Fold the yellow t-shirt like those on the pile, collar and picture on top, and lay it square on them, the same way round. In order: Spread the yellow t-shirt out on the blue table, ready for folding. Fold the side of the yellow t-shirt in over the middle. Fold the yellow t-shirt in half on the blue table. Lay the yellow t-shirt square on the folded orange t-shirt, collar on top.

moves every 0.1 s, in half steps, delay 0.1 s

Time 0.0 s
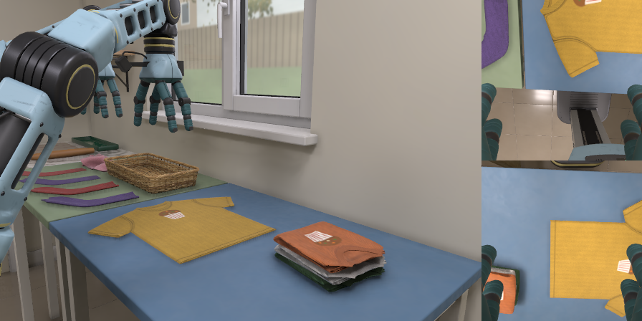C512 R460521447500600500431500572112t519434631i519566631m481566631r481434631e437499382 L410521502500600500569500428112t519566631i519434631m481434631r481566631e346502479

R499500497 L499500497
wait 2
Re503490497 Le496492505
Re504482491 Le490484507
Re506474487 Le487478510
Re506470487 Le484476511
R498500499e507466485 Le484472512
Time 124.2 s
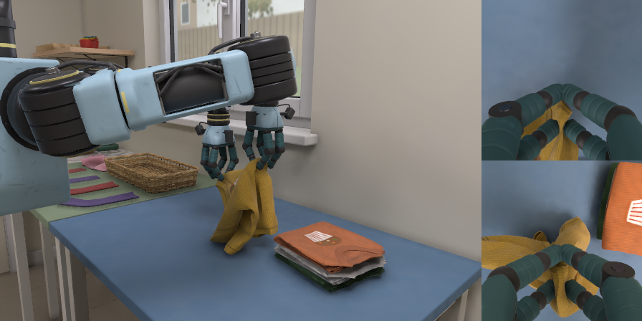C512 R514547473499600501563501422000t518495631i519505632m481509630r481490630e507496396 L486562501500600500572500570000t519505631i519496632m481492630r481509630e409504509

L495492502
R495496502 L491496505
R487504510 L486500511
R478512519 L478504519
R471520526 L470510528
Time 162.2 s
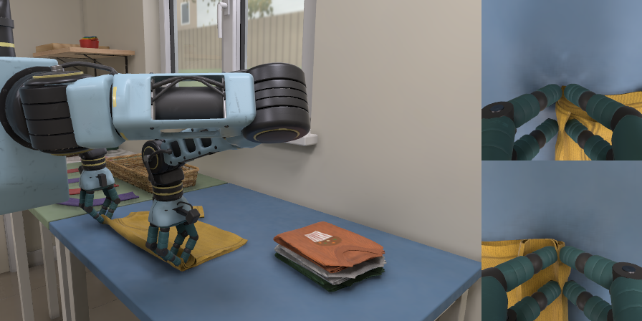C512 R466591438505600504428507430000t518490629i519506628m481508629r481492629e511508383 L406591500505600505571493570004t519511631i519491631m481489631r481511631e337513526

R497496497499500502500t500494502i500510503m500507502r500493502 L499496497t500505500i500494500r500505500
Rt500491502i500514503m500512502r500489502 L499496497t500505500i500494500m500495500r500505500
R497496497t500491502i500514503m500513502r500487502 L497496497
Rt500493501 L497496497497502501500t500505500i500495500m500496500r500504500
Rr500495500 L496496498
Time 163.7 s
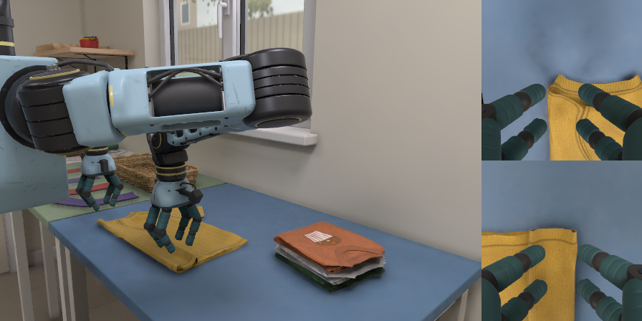C512 R467580439502600502428502430028t518478631i519522631m481522631r481478631e511503380 L407580501502600501572498570028t519522631i519478631m481478631r481522631e336509526

R505464504497500503500t500499500i500501500r500499500 L504464502m500499500r500501500
R504472502 L503472503498500504500
R502478501 L503480503
L502488501
hold
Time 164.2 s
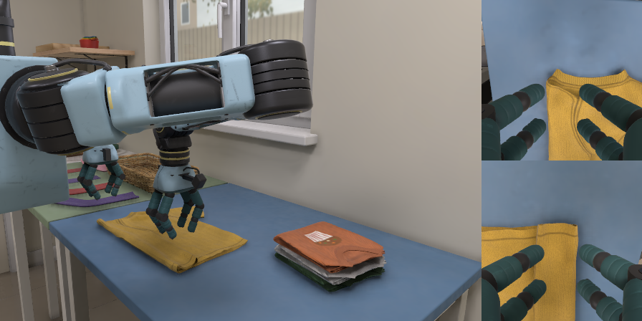C512 R468574439500600500428500430030t518477631i519523631m481523631r481477631e511501379 L408574502500600500572500570030t519523631i519477631m481477631r481523631e336508526

hold
hold
R509500509t500501500i500499500 L517498506500504500500
R518500519i500498500m500499500r500501500 L534500513500508500500
R526500529i500499500 L552500521500512500500e548488515
R531500534t500501500i500498500e498498514 L562500523500514500500e561486516
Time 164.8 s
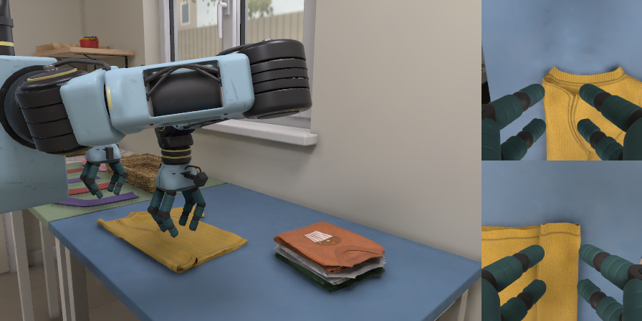C512 R469574441500600500428500430029t518477631i519523631m481522631r481477631e511500380 L410574503499600500573500568030t519523631i519477631m481477631r481523631e339507527

R534500537i500499500r500501500e499496517 L569500527501516498500e562488512
R536500538t500501500i500498500m500499500 L573500528501516498500t500499500m500501500r500499500e565490511
R537502540t500505498i500494498m500494498r500506498 L577502530501516498500
R537502540t500501500i500499500m500499500r500501500 L578502531501518498500
R538504543t500504499i500494498m500495499r500505499 L578504531501518498500
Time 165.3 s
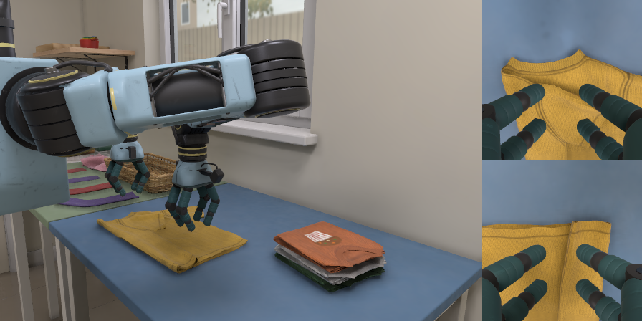C512 R477574450500600500428500430022t518480630i519519631m481519630r481480630e510501384 L427574509499600500581501558029t519522631i519477631m481478631r481522631e356505530

R539504541t500499501i500501501m500501501r500499501 L578504531501520498500i500501500
R537504540r500500501 L577504530501518498500
R535506540i500503501 L573506528501518498500
R533506539 L569506527501518498500
R532508536 L566508525501518498500
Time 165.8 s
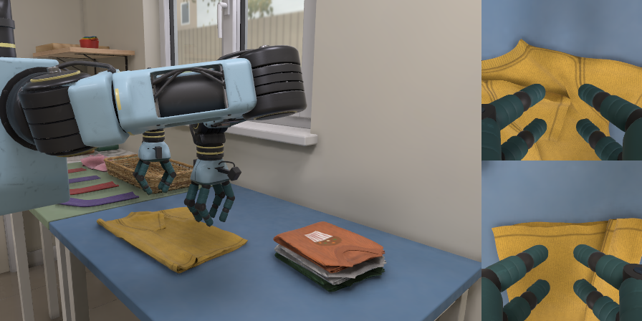C512 R485576459500600500428500430022t518480631i519519631m481519631r481480631e510502390 L443576516499600500588501547028t519522631i519478631m481478631r481522631e371506529

R529510533 L561510525501518498500
R526514529 L556514523501518498500
R523518528 L552518521501516498500
R521522527 L546524519501514498500
R518526523500498500500 L543526517503514499500
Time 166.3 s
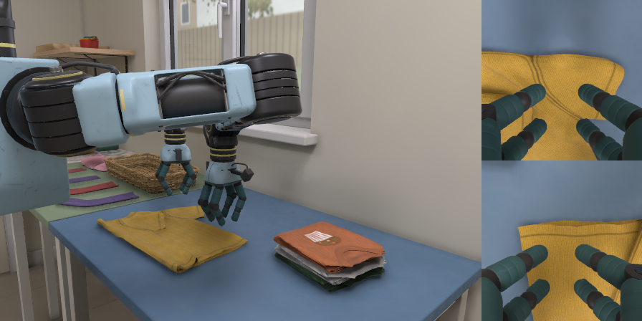C512 R491578466500600500428500430023t518480631i519520631m481519631r481480631e509504394 L455578521499600499593501536028t519522631i519478631m481478631r481522631e380508527

R517528521 L537528514503512499500
R514528517 L532528512501512498500
R511528514 L529528509501510498500
R510524511 L523524508501508498500
R507520510 L517520506501506498500
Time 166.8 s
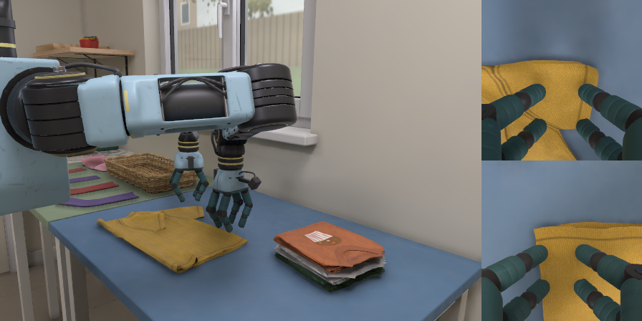C512 R495585471500600499429499430023t518480631i519520631m481519631r481480631e508508399 L464585524499600500596501527028t519522631i519478631m481478631r481522631e390513523

R504514506 L510514502
hold
hold
hold
R499502497 L498502499
R498508499 L498508499
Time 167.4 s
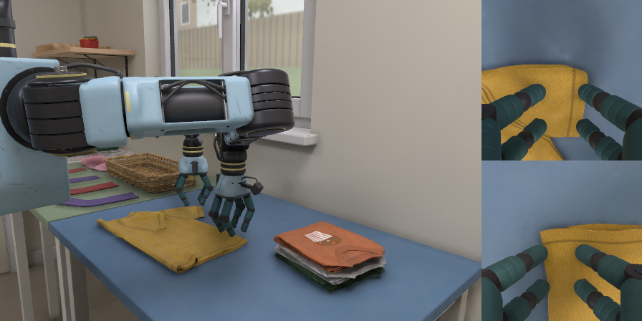C512 R496587472500600500429500430023t518480631i519520631m481519631r481480631e508509400 L466587525500600500597500525028t519522631i519478631m481478631r481522631e391514523

R496516498e498504504 L498516499
R496520498500498500500e498502505 L498522499
R495524496 L496524498
R496524498 L496524498
R497522497 L498520499
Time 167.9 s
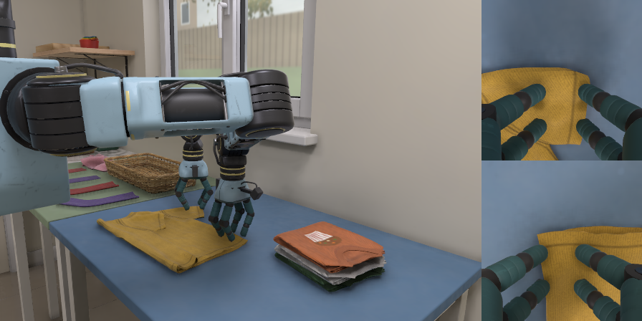C512 R496591472500600500429499429023t518480631i519520631m481519631r481480631e507510401 L466591525500600500597500525028t519522631i519478631m481478631r481522631e392516522

R496516498 L499516497
hold
hold
L496502498
Rt500503499i500496499m500497499r500504499 Lt500497499i500504499m500504499r500495499
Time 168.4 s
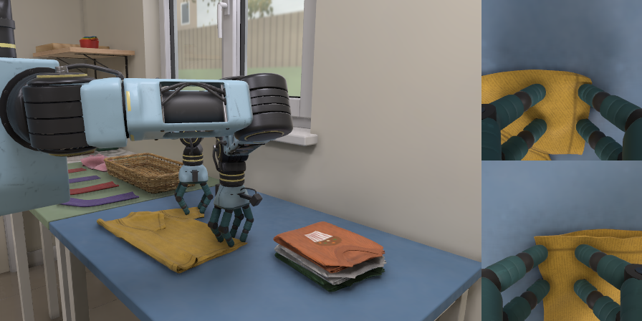C512 R495594472500600500429500429023t518480631i519519631m481519631r481480631e507511401 L466594525500600500597500525028t519522631i519478631m481478631r481522631e392517522

Rt500506498i500491497m500491497r500509497 Lt500493498i500510497m500511497r500489497
Rt500509497i500486495m500486495r500514495 Lt500489497i500516495m500516495r500483495
Rt500508498m500488496 Li500514495m500514495r500486495
Rt500508497i500488495m500488495r500513495 Lt500491497i500514495m500514495r500486495
Rt500505499i500493498m500493498r500507498 Lt500495499i500506498m500507498r500493498
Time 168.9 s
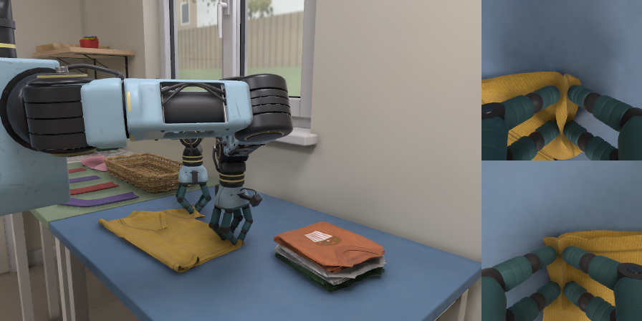C512 R495594472500600500429499429002t518489629i519507627m481509627r481491628e507511401 L466594525500600500597500525003t519512628i519492627m481491627r481508627e392517522

Rt500505499i500494499m500492498r500508498 Li500503500m500505499r500495499
Rt500504499i500495499m500493498 Lt500498500i500501500m500504499r500496499
Rt500509497i500488495m500486494r500514494 Lt500494498i500508497m500510496r500490496
Rt500508497i500489495m500487494r500513494 Li500508497
Rt500512495i500485492m500482491r500518491 Lt500489496i500515493m500517492r500483491
Ri500484492 Lt500487494i500518491m500521489r500479489
Rt500516492i500478487m500476486r500524486 Lt500484492i500521488m500524486r500476486
Rt500517491i500477486m500474485r500525484 Lt500483492i500523487m500525486r500475485
Ri500476486m500474484r500526484 Li500523486m500525485
Lt500483491r500474484
Rt500518491
Ri500476485 Lm500526485
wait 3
Lm500525484
L498500499
hold
hold
R499498497 L496494498
R497494497 L494488495500498500500e499488502
R497492497 L490480493500496500500
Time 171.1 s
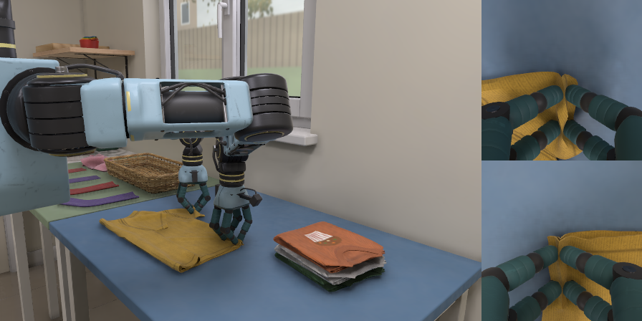C512 R495594471500600500429500429000t518490629i519506628m481508629r481492629e507511401 L466593525500600500597500525000t519510629i519494628m481492629r481508629e392517522

R495490496 L489476491500492500500
R495488496 L486474487500490500500
R494488495 L484474486500490500500
R494486495 L483472484500488500500
R492486492 L480470482500486500500
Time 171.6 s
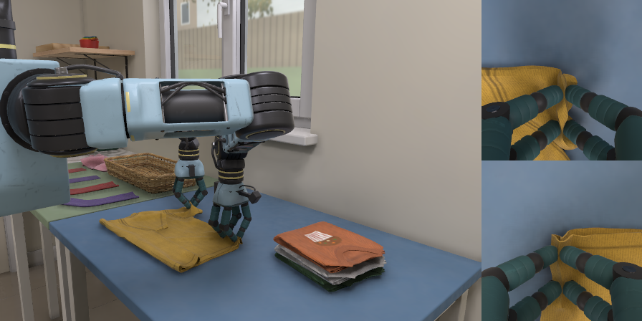C512 R494592471500600500429500429000t518490629i519506628m481508629r481492629e508510400 L463588523500600500595500531000t519510629i519494628m481492629r481508629e388513524

R492486492 L479470479500484500500
R491486491 L475470478500482500500
R489484491503502499500 L472468474500478500500
R488482488503502497500 L469466471501476498500
R487482485504502495500 L465464467504472495500
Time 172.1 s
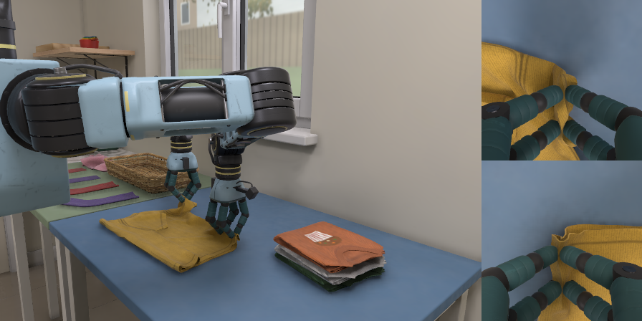C512 R493589469500600501429500430000t518490629i519506628m481508629r481492629e508508399 L459582519501600500590499543000t519510629i519494628m481492629r481508629e384510526

R483480484508502492500 L460466462506468492500
R483482484509502491500 L457468459507464490500
R481484483509502489500 L453472457507464490500
R482490481509502489500m500474484 L455482458507464490500
R481494483509500489500 L457492459508466488500
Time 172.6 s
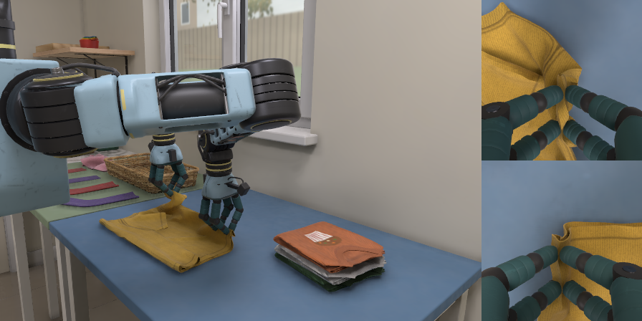C512 R490585466507599507428510431000t518490629i519506628m481508629r481492629e509505394 L449575510508599507575490565000t518510629i519494628m481492629r481508629e373505529

R481500483509500491500 L457502459506466487500
R481504483510500491500 L457510459506466487500
R481506483510500491500 L457518459504468486500
R481506483511500490500 L458524462504470486500
R481508483509500491500 L462526463504472486500e486510502
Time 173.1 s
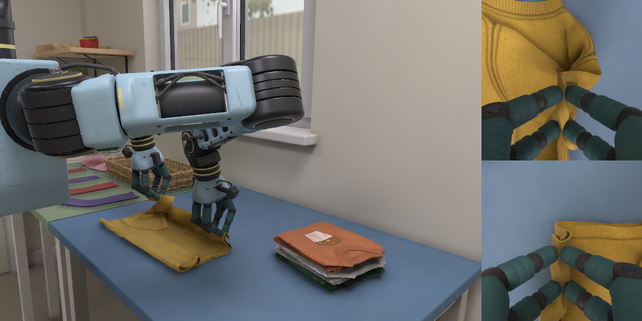C512 R486586463515598514429520432000t518490629i519506628m481508629r481492629e510505391 L440578502515598514556480580000t518510629i519494628m481492629r481508629e367505530

R483508484509500491500 L465526467503474488500e490508502
R484508486508500492500 L468524468502478490500t500482491
R484508486507500494500 L471522472502480490500
R486510487507500494500r500527483 L474522475503482493500
R488510488505500494500 L477522479503484493500
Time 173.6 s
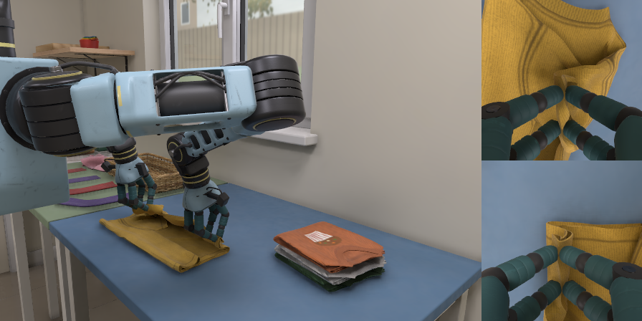C512 R483588460520596520431528434000t518490629i519506628m481508629r481492629e510505390 L434583496520596520540474588000t518510629i519494628m481492629r481508629e365508530

R490510489504500495500 L479522479501486492500
R489510491504502495500 L480520480501488494500
R491510491m500474484 L483518484501490494500
R491508491503502497500 L485516485501492494500
R494508493503502497500 L486516487501492494500
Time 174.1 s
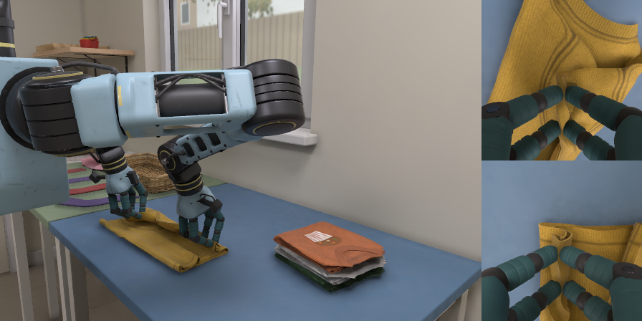C512 R481590458523595522431532435000t518490629i519506628m481508629r481492629e510507390 L430587492523595522530471591000t518510629i519494628m481492629r481508629e365512530

R494508493 L489514491502494496500
Re498500505 L492510492501496498500
R497502497501500498500 Le504500500
hold
hold
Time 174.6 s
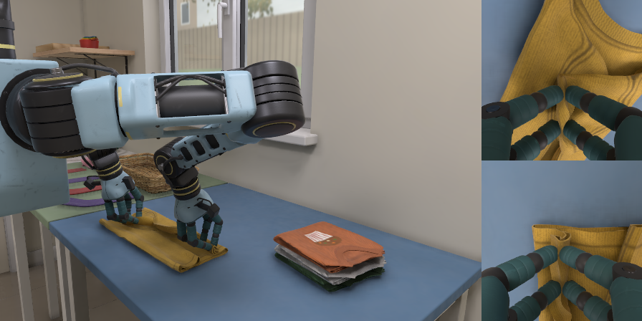C512 R480591458524594523431534436000t518490629i519506628m481508629r481492629e510507391 L429589491524594523527470591000t518510629i519494628m481492629r481508629e366513530

hold
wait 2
R499498497496500505500t500514493i500482490m500480489r500521488 L498500499496500505500t501486493i500518490m500520488r500479488
R499498497491500509500t500512495i500485493m500483492r500518491 L498498499491500509500t501488494i500516492m500518490r500481490
R499498497488500512500t500508497i500491496m500488495r500512494 L499498497488500512500t501492497i500510496m500512494r500487494
R496498498487500514500t500498500i500503501m500501500r500499500 L500496496488500512500t500502500i500497501m500499500r500501500
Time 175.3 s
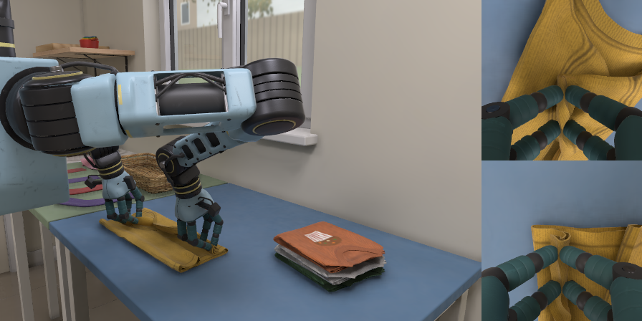C512 R480591457521596520430528435000t518490630i519506628m481508629r481492629e510506391 L429590491520596520528475593000t518510629i519494628m481492629r481508629e366512530

R495498498488500512500t500491501i500512503m500510502r500490502 L500498496488500512500t500509502i500488503m500490502r500510502
R495498496490500513500i500513503m500511502r500489502 L499498493488500512500t500510502i500486503m500488502r500512502
R495498496491500511500t500490501i500514502m500513502r500487501 L499496493489500510500t500510502i500486503m500487502r500513502
R494498495491500511500t500495501i500508501m500507501r500493501 L497496492491500509500t500505500i500493501m500493501r500507501
R494498495491500509500i500504500r500497500 L497496492492500508500t500502500
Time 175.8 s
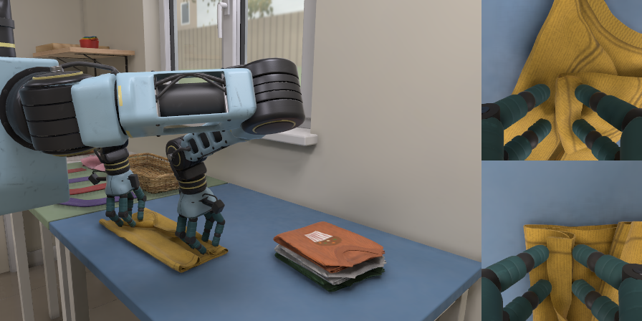C512 R479591457512599512428517433024t518479631i519520631m481520631r481480631e510506391 L429589489512599512530485594025t518521631i519480631m481480631r481521631e366512530

R492498492492500508500 L496498489492500508500
R492496492493500506500 L495498487493500506500
R491496490496500505500 L494498484495500506500
R490496489496500505500 L494496484495502506500
R488498488496500505500 L493496482
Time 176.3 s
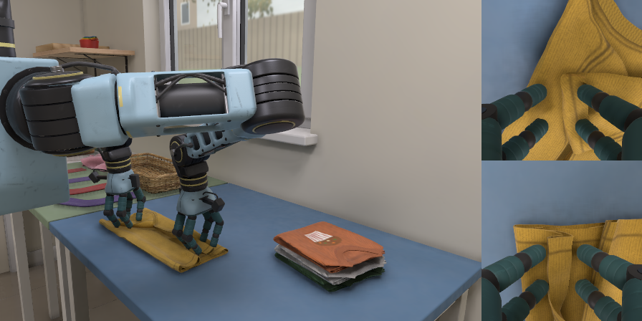C512 R478590455507599507427510432026t518479631i519521631m481521631r481479631e510506390 L428589487507600507531491595026t518521631i519479631m481479631r481521631e368512530

R488498488496500505500 L492496483496502505500
R488496488496500505500 L492496483496502505500
R490494489496500505500 L494494489496502505500
R489492491496500505500 L497492492497502503500
R489488491497502503500 L498488495497504503500
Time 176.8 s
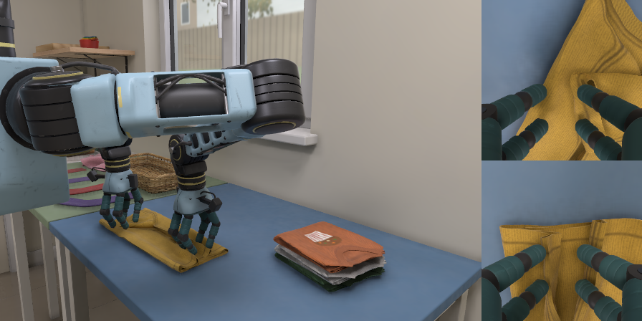C512 R476590453504600504427506432026t518479631i519521631m481521631r481479631e510506390 L427588484504600504532495594026t518521631i519479631m481479631r481521631e369512530

R490480493497504503500 L497482497497506503500
R490472493497508503500 L497474497497508503500
R491464496497510503500 L496468498497510503500
R489456495497512503500 L498460499498512504500e498476499
R490450498498514504500 L498456499498514504500e496474500
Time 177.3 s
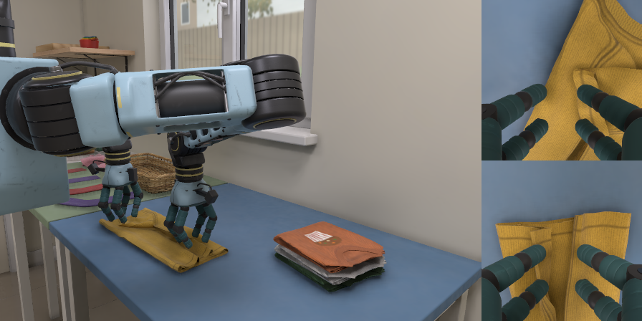C512 R473584452502600501423502436026t518479631i519521631m481521631r481479631e510504389 L426582484502600501538498592026t518521631i519479631m481479631r481521631e368509530

R490444498498516504500 L498452499498516504500e499474497
R490444498498516504500 L496452498498516504500
R493460497497512501500 L498466499
L498482499
hold
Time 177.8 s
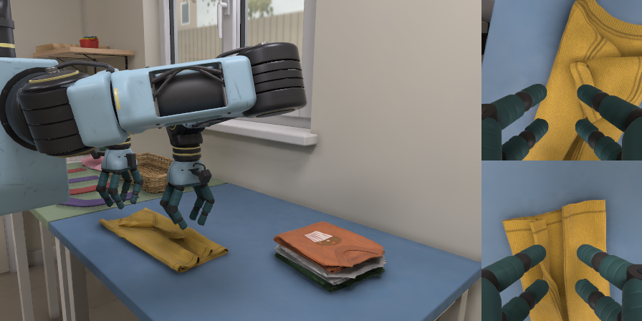C512 R472574451500600500417500444026t518479631i519521631m481521631r481479631e510500388 L426574484500600500547500589026t518521631i519479631m481479631r481521631e367505530

hold
hold
R498498499
R504500502498498504500 L505502509500498500500
R512504503497494507500 L515506526500492500500
R521510507493490510500 L525510542500488500500
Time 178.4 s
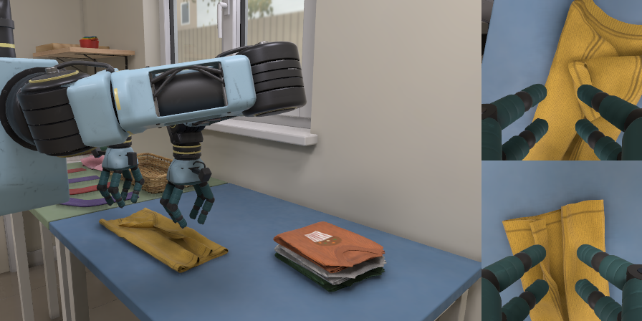C512 R472574452499600499418499443026t518479631i519521631m481521631r481479631e510500388 L426574485500600500546500589026t518521631i519479631m481479631r481521631e367505530

R524514506491486511500e499504506 L530512551500486500500
R523516508491486511500e500506511 L528514550500486500500
R521516507491488509500 L525516546501486498500
R519516506491490509500 L523518541501486498500
R517518506492492508500 L521518536501486498500
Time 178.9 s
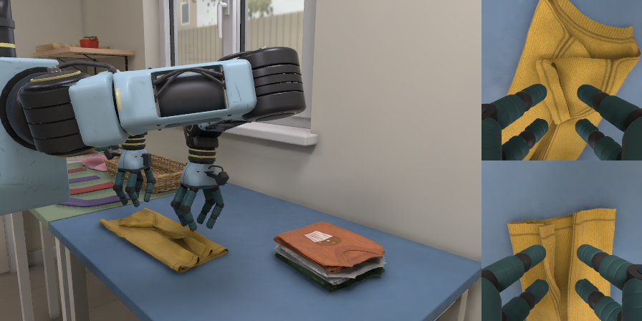C512 R478578453491599492424488436026t518479631i519521631m481521631r481479631e510502389 L433578496500600500536500593026t518521631i519479631m481479631r481521631e366507530

R515520507494492508500 L519520530501488498500
R514522508494494508500 L516522527500490500500
R512524508494494508500 L511524525500490500500
R512528508492494508500 L510526522502492501500
R512530508492496508500 L509528519503492499500
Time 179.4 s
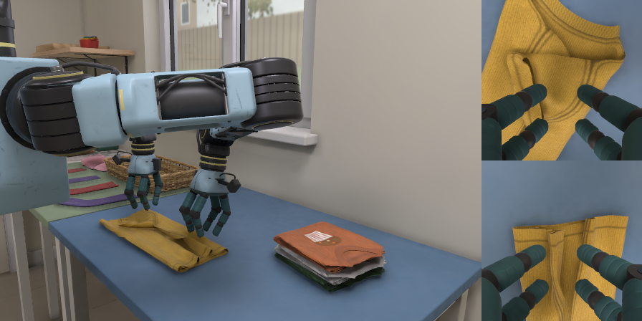C512 R481583455485598486428479434026t518479631i519521631m481521631r481479631e510506393 L437583502499600500528501596026t518521631i519479631m481479631r481521631e368509530

R508532506495496506500 L508530517501492498500
R507530503498498505500 L505530513
R504526502498498504500 L503528508500496500500
R502522501 L501526503
R500518500 L500524500
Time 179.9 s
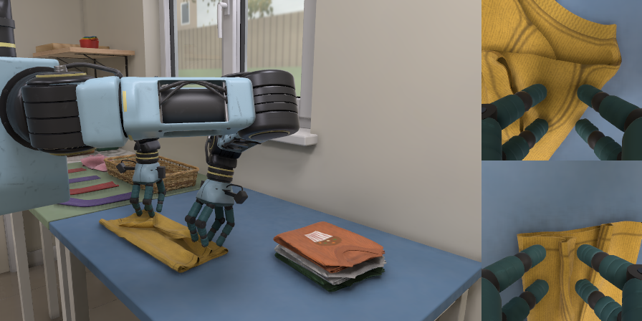C512 R482588456481597482430474433026t518479631i519521631m481521631r481479631e509509395 L438589505500600500525500597026t518521631i519479631m481479631r481521631e369512530

R499516497 L501518498
R497510497 L499514497
R495506496 L499508493
R494502493 L496504489
R491502491 L495500482
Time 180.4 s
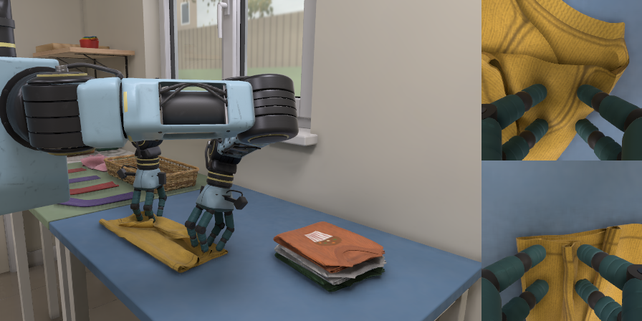C512 R482591456481597482431474433026t518479631i519521631m481521631r481479631e509511396 L438592504500600500524500597026t518521631i519479631m481479631r481521631e370513530

R490500489 L493498477e504494500
R490500489 L493498473
R490500489t500501500 L493498473
R490500489 L493500471
R488498488 L493500471
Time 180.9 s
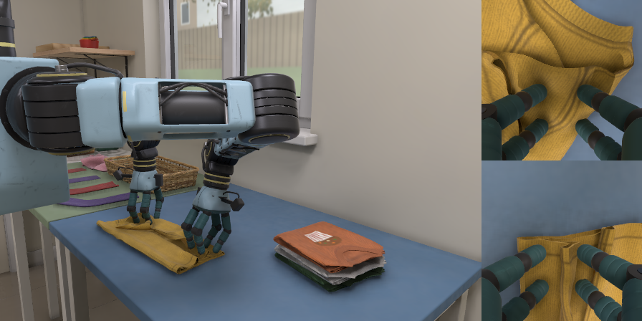C512 R480592454481597482430474433026t518479631i519521631m481521631r481479631e509511395 L437592500500600500524500597026t518521631i519479631m481479631r481521631e371513529

R488498488 L492500468
R488498488 L491498467
R486500487 L489500465
R486500487 L489500465
R486500487 L488500462
